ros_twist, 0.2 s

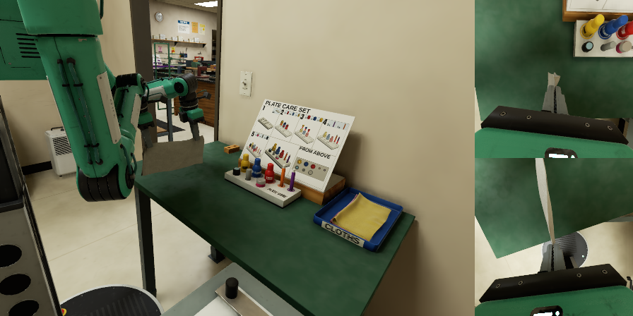R 299 63 188, 20 0 -98, 2 -100 1, 2. L 488 63 188, 21 0 -98, 1 -100 0, 2. Base. Camera 33 -820 507, 56 74 -38, 81 -58 6

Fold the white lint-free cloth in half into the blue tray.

right_twist: {linear: {x: 0.000, y: 0.000, z: 0.000}, angular: {x: 0.00, y: 0.00, z: 0.00}}
right_gripper: {position: 0.001}
left_twist: {linear: {x: 0.000, y: 0.000, z: 0.000}, angular: {x: 0.00, y: 0.00, z: 0.00}}
left_gripper: {position: 0.000}
cmd_vel: {linear: {x: 0.130, y: -0.126}, angular: {z: -0.54}}
